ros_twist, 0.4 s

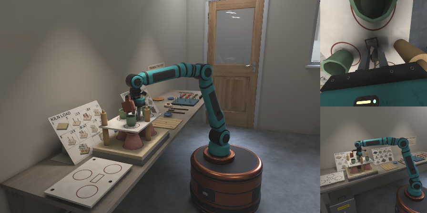R 696 420 207, 0 0 -100, -92 39 0, 23. Base. Camera 533 1759 648, 1 -96 -27, -100 0 -3

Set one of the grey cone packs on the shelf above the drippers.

twist: {linear: {x: 0.001, y: -0.001, z: -0.011}, angular: {x: 0.00, y: 0.00, z: 0.00}}
gripper: {position: 0.000}
cmd_vel: {linear: {x: 0.000, y: 0.000}, angular: {z: 0.000}}
